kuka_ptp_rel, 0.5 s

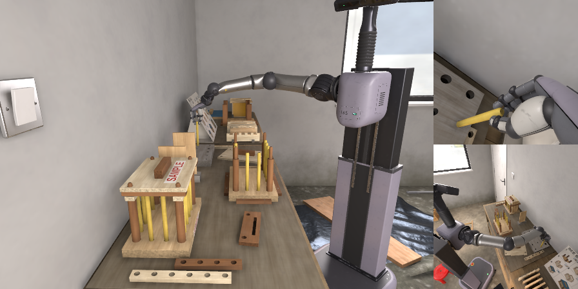R joints 134 80 32 56 83 49 -145, 439 -670 173, 0 0 -100, 57 -82 0, 6, tips 12 27 104, 20 47 106, 5 45 105, -8 34 55. Torso joints 807. Base. Camera 1243 582 483, -57 -77 -28, -80 60 -2

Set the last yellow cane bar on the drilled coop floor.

PTP_REL {A1 10.24, A2 1.17, A3 2.03, A4 5.75, A5 -7.21, A6 10.71, A7 1.61}
GRIP(0.0)
SET_index({index_x 0.7, index_y -1.0, index_z -0.3})
